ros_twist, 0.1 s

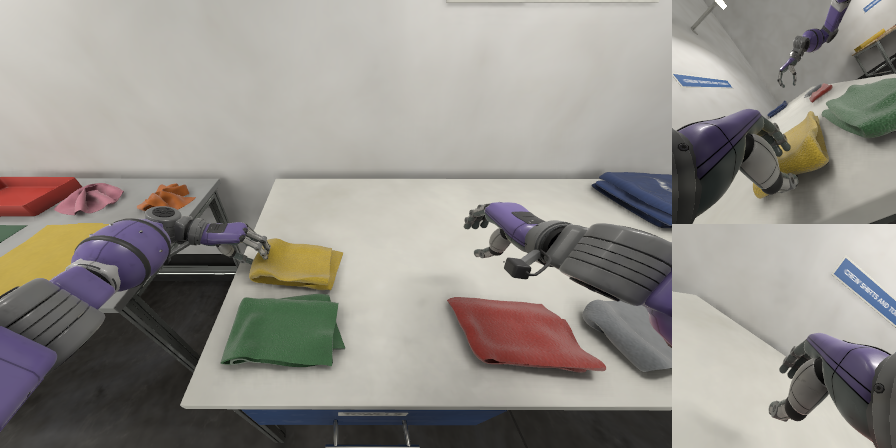R 521 -292 963, 42 1 -91, 91 0 42, 46, tips 14 17 124, 21 77 126, 4 78 126, -13 78 121. L 578 210 839, 4 -52 -85, -7 85 -52, 35, tips 15 -22 124, 23 -72 125, 6 -72 125, -10 -41 66. Base. Head 0 40. Camera 182 0 1288, 76 0 -65, 0 -100 0

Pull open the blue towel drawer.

right_twist: {linear: {x: 0.000, y: 0.000, z: 0.000}, angular: {x: 0.00, y: 0.00, z: 0.00}}
right_gripper: {position: 0.046}
right_thumb: {thumb_x: 0.000, thumb_y: 0.000, thumb_z: 0.000}
right_index: {index_x: 0.000, index_y: 0.000, index_z: 0.000}
right_middle: {middle_x: 0.000, middle_y: 0.000, middle_z: 0.000}
right_ring: {ring_x: 0.000, ring_y: 0.000, ring_z: 0.000}
left_twist: {linear: {x: -0.008, y: 0.032, z: 0.008}, angular: {x: 0.12, y: 0.05, z: 0.15}}
left_gripper: {position: 0.039}
left_thumb: {thumb_x: 0.000, thumb_y: -0.033, thumb_z: 0.000}
left_index: {index_x: 0.000, index_y: 0.035, index_z: 0.000}
left_middle: {middle_x: 0.000, middle_y: 0.039, middle_z: 0.000}
left_ring: {ring_x: 0.000, ring_y: 0.000, ring_z: 0.000}
cmd_vel: {linear: {x: 0.000, y: 0.000}, angular: {z: 0.00}}
head: {pan: 0.00, tilt: 0.00}
